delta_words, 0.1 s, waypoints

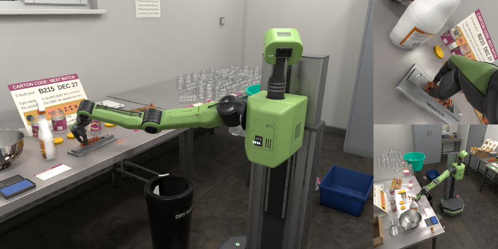R -495 565 1375, 15 95 28, -84 -3 54, 5, tips 16 32 125, 17 58 126, 7 46 62, -10 43 56. Base. Camera 614, 0 33 94, 100 1 0

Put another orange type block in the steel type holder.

R down 3 tipleft 1 close 5t501514496i501486495m500500500r500499500
